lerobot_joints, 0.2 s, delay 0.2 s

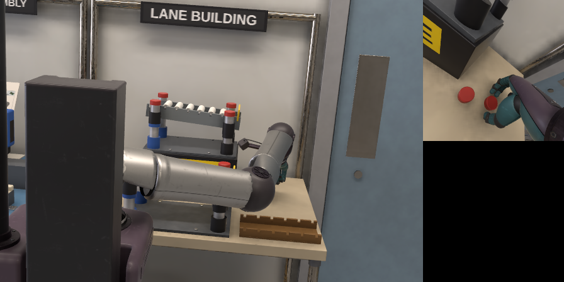R joints 66 100 109 53 -101 62 -14, 649 -403 875, 0 0 -100, 100 -6 0, 44, tips 15 17 125, 23 76 125, 6 76 125, -10 40 66, -22 39 60. Torso joints 681. Camera -931 -210 1408, 97 -1 -23, 1 -100 7
{"j1.pos": 66.0, "j2.pos": 100.5, "j3.pos": 108.8, "j4.pos": 53.3, "j5.pos": -101.3, "j6.pos": 62.1, "j7.pos": -14.2, "grip.pos": 46, "thumb_x.pos": 14.7, "thumb_y.pos": 16.9, "thumb_z.pos": 124.6, "index_x.pos": 23.5, "index_y.pos": 76.1, "index_z.pos": 125.1, "middle_x.pos": 6.1, "middle_y.pos": 76.2, "middle_z.pos": 125.3, "ring_x.pos": -9.6, "ring_y.pos": 40.0, "ring_z.pos": 65.7, "little_x.pos": -21.7, "little_y.pos": 39.4, "little_z.pos": 59.7, "t1.pos": 680.9}

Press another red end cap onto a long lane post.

{"j1.pos": 66.0, "j2.pos": 100.5, "j3.pos": 108.8, "j4.pos": 53.2, "j5.pos": -101.3, "j6.pos": 62.0, "j7.pos": -14.2, "grip.pos": 29, "thumb_x.pos": 14.7, "thumb_y.pos": 25.7, "thumb_z.pos": 124.8, "index_x.pos": 23.5, "index_y.pos": 68.8, "index_z.pos": 125.1, "middle_x.pos": 6.1, "middle_y.pos": 67.1, "middle_z.pos": 125.3, "ring_x.pos": -9.6, "ring_y.pos": 40.2, "ring_z.pos": 65.2, "little_x.pos": -21.6, "little_y.pos": 39.3, "little_z.pos": 59.7, "t1.pos": 680.8}
